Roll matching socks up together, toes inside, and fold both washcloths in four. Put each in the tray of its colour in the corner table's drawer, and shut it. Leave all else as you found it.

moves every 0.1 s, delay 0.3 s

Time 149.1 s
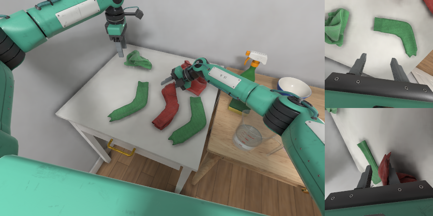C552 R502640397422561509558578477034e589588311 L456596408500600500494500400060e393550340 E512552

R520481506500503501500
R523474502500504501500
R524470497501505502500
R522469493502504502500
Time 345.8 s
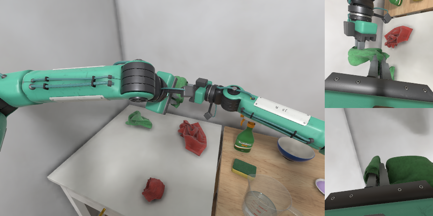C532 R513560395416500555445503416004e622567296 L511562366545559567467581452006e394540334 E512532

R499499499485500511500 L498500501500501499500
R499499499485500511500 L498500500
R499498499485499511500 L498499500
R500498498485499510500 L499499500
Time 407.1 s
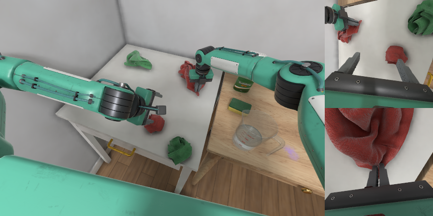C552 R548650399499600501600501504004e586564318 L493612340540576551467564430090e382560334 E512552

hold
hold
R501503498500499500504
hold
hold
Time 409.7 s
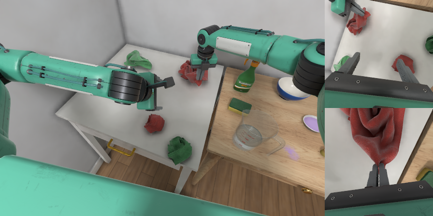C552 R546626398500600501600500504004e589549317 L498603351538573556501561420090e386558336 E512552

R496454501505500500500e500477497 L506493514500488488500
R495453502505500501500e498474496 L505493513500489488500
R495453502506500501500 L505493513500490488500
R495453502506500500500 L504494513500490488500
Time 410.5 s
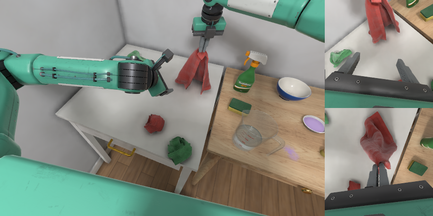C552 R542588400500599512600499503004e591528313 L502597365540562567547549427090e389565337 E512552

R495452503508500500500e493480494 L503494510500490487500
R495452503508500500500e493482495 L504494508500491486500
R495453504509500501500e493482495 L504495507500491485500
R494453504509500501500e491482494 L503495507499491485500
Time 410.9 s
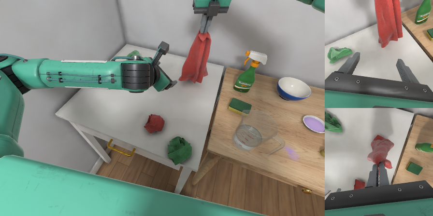C552 R540568402500598521600500503004e590519311 L504594371540555573566538435090e390570337 E512552

R494452504509500500500e490484494 L502495506499491486500
R494453504509500500500e489484495 L502494506500491486500
R495460504508500500500e489487496 L502496505500492488500
R497466503507500500500e491490496 L502497504500494490500
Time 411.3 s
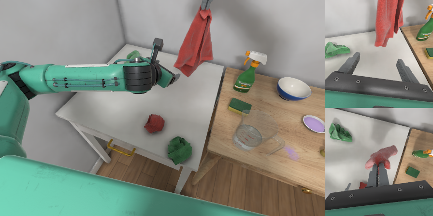C552 R537548404499594533600500503004e587510307 L505593375541548578581521445090e391576337 E512552

R498474502506500501500e493493498 L502497503500495492500
R499481501504500501500 L502497502500497494500
R500490499
R500496498
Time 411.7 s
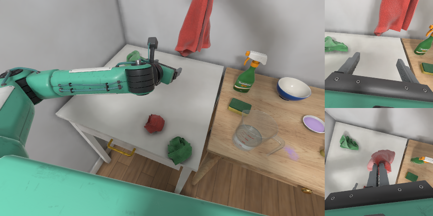C552 R535531406500590543600499503004e584503305 L506591377539541582589505455090e393581336 E512552

hold
hold
hold
hold
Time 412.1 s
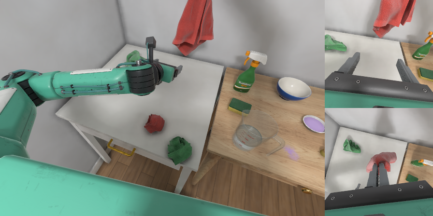C552 R534526407499589546600500503004e583502304 L506591378539539583590500457090e394582336 E512552

L501499498
hold
hold
L501499498500499500500
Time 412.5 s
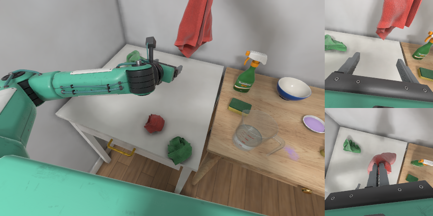C552 R534526407499589546600500503004e583502304 L506591378539539583590500457090e393582336 E512552

hold
L501499499500500500500
R501499498 E500499
E500487
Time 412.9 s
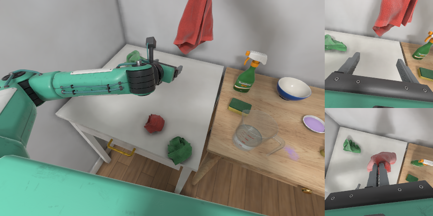C552 R534526407499589546600500503004e583502304 L506591378539539583591500458090e394583336 E512552

E500465
E500446
E500444
hold
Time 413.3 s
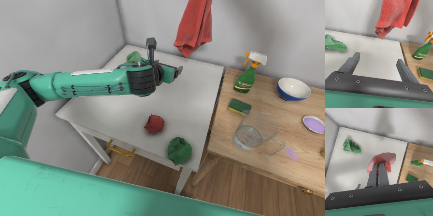C551 R534526406499589546600500503004e583502304 L506591378539539583591500458090e394583336 E512551

hold
hold
hold
hold
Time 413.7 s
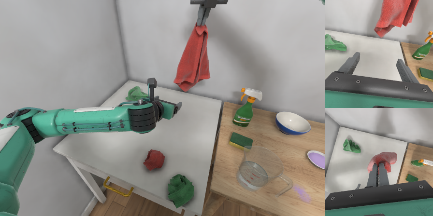C539 R534530404499589546600500503004e583506301 L506595375539539583591500458090e394587333 E512539

hold
hold
hold
hold
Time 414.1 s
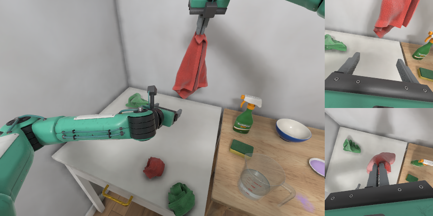C538 R534531403499589546600500503004e583506301 L506595375539539583591500458090e394587332 E512538

hold
hold
hold
hold
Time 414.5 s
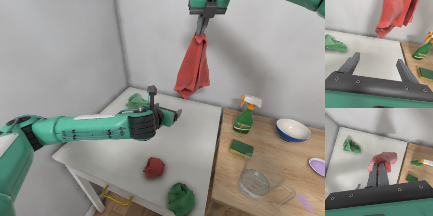C538 R534531403499589546600500503004e583506301 L506595375539539583591500458090e394587332 E512538

hold
hold
hold
hold
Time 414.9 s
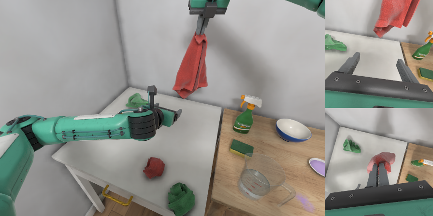C538 R534531403499589546600500503004e583506301 L506595375539539583591500458090e394587332 E512538

hold
hold
hold
hold
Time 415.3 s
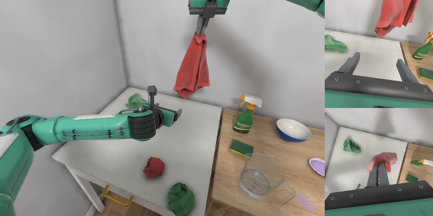C538 R534531403499589546600500503004e583506301 L506595375539539583591500458090e394587332 E512538

hold
hold
hold
hold
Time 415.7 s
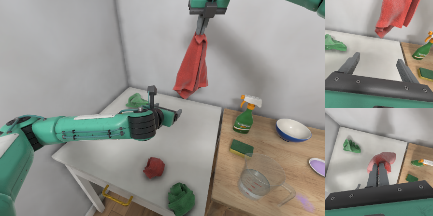C538 R534531403499589546600500503004e583506301 L506595375539539583591500458090e394587332 E512538

hold
hold
hold
hold
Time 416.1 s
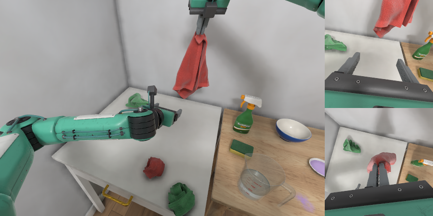C538 R534531403499589546600500503004e583506301 L506595375539539583591500458090e394587332 E512538

hold
hold
hold
hold
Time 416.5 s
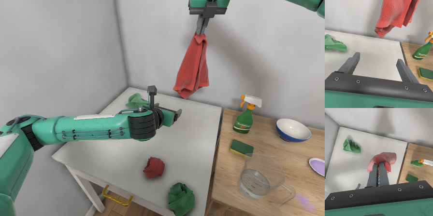C538 R534531403499589546600500503004e583506301 L506595375539539583591500458090e394587332 E512538

R501499498501502500500 L502498500502499500460
R501499498501504500500 L504497502503498499460
R501499499500506500500 L507497504505496499460
R501499499500508500500 L510496505507495499472
R501499499500511500500 L512495507509493499500
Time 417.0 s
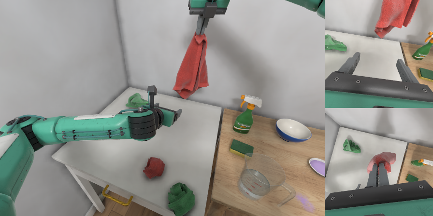C538 R534531403499589547600500502004e583506301 L506595375539539584591500458080e394587333 E512538

R501499499501512500500 L513493509511492498500
R501499498500513500500 L514493509512492498500e527508507
R501499498500513500500 L514494508512492498500e527506507
R501498498500514500500 L514493508512492498500
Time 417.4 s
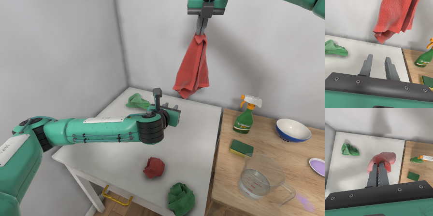C538 R534531403505589546600500490004e580505301 L510594378533530590594502465030e401591335 E512538

R501499498500514500500 L514493508511492498500
R500499498501513500500 L514493508511492498500
R500499498501513500500 L514493508511492498500
R500499498500513500500 L514493508511492498500
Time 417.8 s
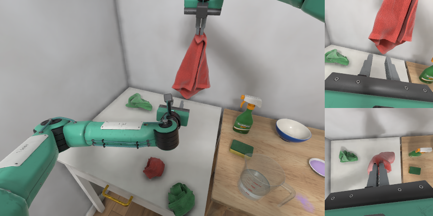C538 R534531403513589544596500471003e575505302 L516592382522513597597504477030e412594337 E512538

R501499498500514500500 L513493507512492498500
R500499498500514500500e478503503 L513494507512492498500e529501503
R500499498500513500500 L513494507511492499500
R500498498500511500500 L512494506510493499500
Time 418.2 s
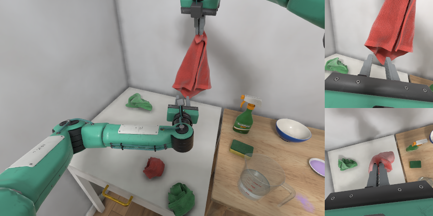C538 R534531403522588541588500453003e569505303 L521589386510497599599503490030e424597339 E512538

R501499497500509499500 L510495504508494499500
R501499498501507499500 L507496503506496499500
R500499498501505500500 L505496501504497499500
L503497500
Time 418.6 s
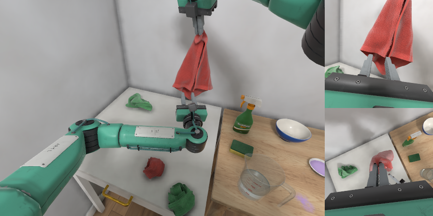C538 R534531403529589536578500438003e561505304 L527587389499481598600502502030e436598339 E512538

R500499498500501500500
hold
hold
hold
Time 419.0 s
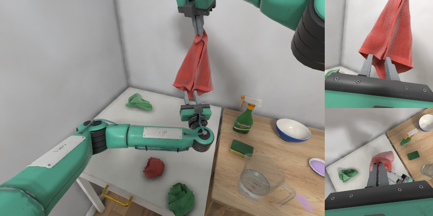C538 R534531403532588534573500432003e559506304 L529586390493475596600500507030e441598339 E512538

L501499498501500500500
hold
hold
hold
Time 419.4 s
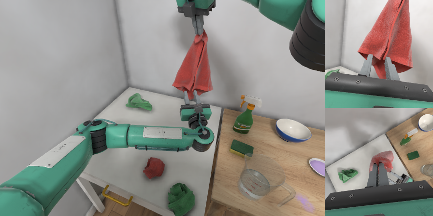C538 R534531403532588534573500432003e558506304 L529586390494475597600500507030e441598339 E512538

L500499499
hold
hold
hold
hold
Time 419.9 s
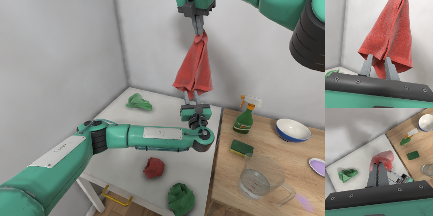C538 R534531403532588534573500432003e558506304 L529586390493474596600500507030e441598339 E512538

L500499499
hold
L500500500
L500502500502500500500
L500504501503500500500
L500505502504501501500
L500506503505501501500
L499507504506501500500
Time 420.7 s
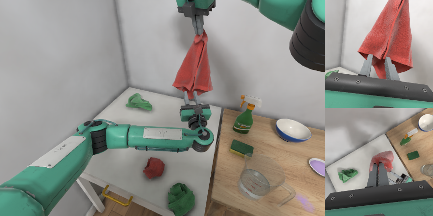C538 R534531403532588534573500432003e558506304 L529587391493472596600500507030e441598339 E512538

L499507505507500500500
L500507506506500501500
L500506508506501501500e502499501
L500504509505501500500e502498501
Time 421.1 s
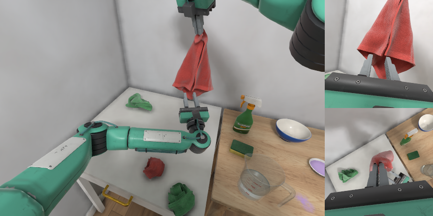C538 R534531403532588534573500432003e558506304 L529590393495465594600500506030e440600338 E512538

L499501510505500500500e503498501
R501499497 L499500510504500500500
L499498510503500500500
L500495510503500500500
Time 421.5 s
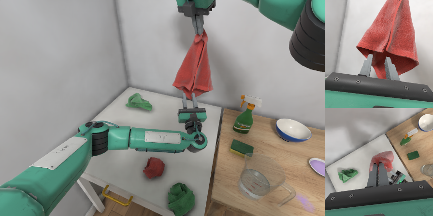C538 R534531403532588534573500432003e558506304 L529592397495457590600500505030e441599338 E512538

L500491508
L500489506502500501500
L500488503
L500488502
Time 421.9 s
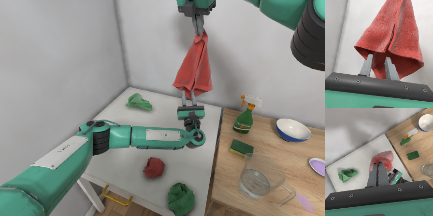C538 R534530403532588534573500432003e559506304 L528592402495453588600500505030e442599339 E512538

L500488501
L500489500
L500492499
L500494499
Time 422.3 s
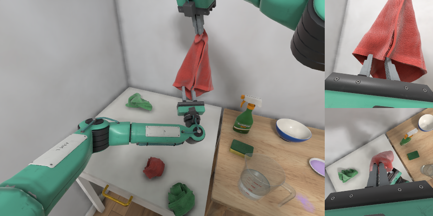C538 R534530403532588534573500432003e559506304 L528587404496452588600500505030e441596340 E512538

L500496499
hold
hold
hold
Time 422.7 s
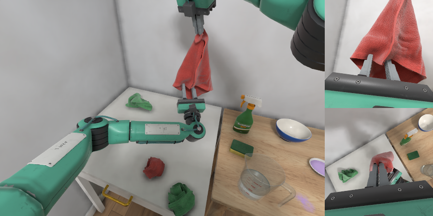C538 R534530403532588534573500432003e559506304 L528584404496452588600500505030e441595340 E512538

hold
hold
hold
hold
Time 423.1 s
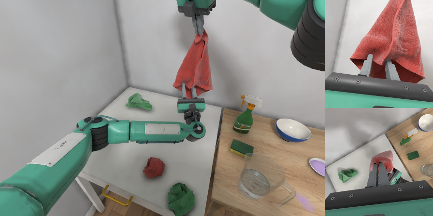C538 R534530403532588534573500432003e559506304 L528584404496452588600500505030e441595340 E512538

hold
hold
hold
hold
hold
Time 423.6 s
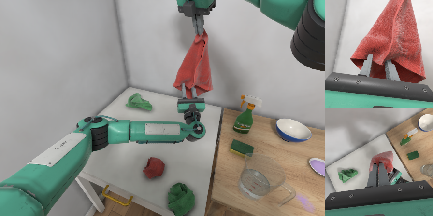C538 R534530403532588534573500432003e559506304 L528584404496452588600500505030e441595340 E512538

L501498499500500500492
L502496500
L503496500500500500492e504496501
L503497499
L502498499500500500493
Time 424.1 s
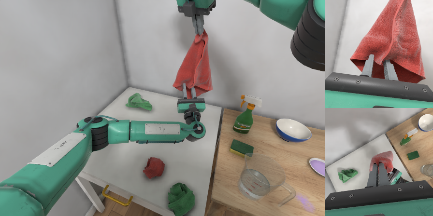C538 R534530403532588534573500432003e559506304 L528584404496452588600500505022e441595340 E512538

hold
L500499499500500500497
hold
L500499498501500500497
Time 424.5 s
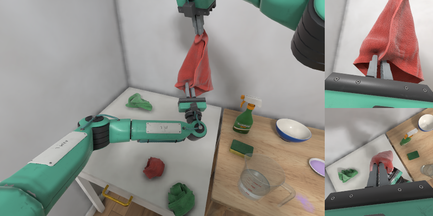C538 R534531403532588534573500432003e559506304 L529583404496452588600500505009e442594340 E512538

hold
L500499499500500500500
hold
hold
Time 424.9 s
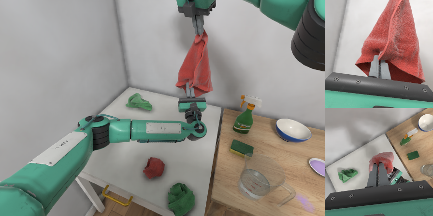C538 R534531403532588534573500432003e559506304 L529583404496452587600500505003e442594340 E512538

hold
hold
hold
hold
hold
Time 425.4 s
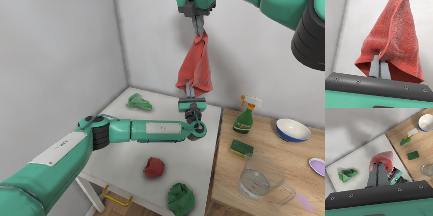C538 R534531403532588534573500432003e559506304 L529583404496452588600500505003e442594340 E512538

hold
hold
B499495500
B497482500
B495467500
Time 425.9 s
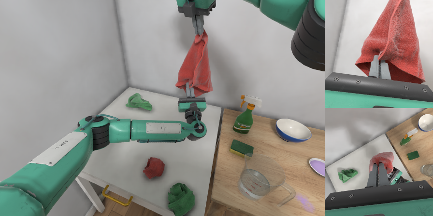C538 R534531403532588534573500432003e559506304 L529583404496452588600500505003e442594340 E512538

B495460500
B495463500
B497476500
hold
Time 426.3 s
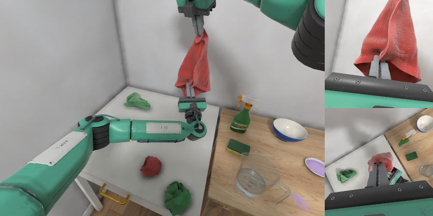C538 R535531403533588534573499432003e561506303 L530583404496452588600500505003e444594340 E512538

hold
hold
R501499498
hold
